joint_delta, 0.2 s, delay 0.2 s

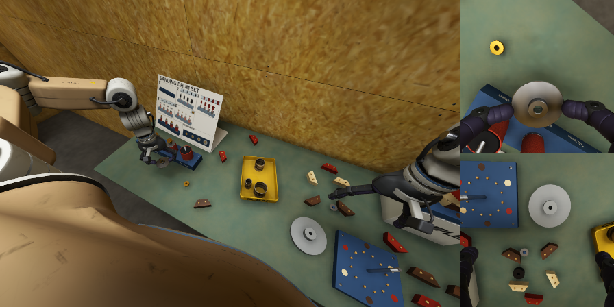R joints 107 28 -98 112 -84 14 83, 356 -201 262, 0 0 -100, 0 100 0, 126, tips 0 -74 146, 0 74 147. L joints 92 77 -112 113 -71 -7 73, 279 462 122, 1 0 -100, -62 79 -1, 47, tips 0 33 132, 0 -31 131. Torso joints 639. Base. Head 28 51. Camera 82 38 653, 55 29 -78, 47 -88 0

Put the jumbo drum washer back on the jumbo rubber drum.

R501500500499500501499500 L628396464401437605509485t500491495i500513496
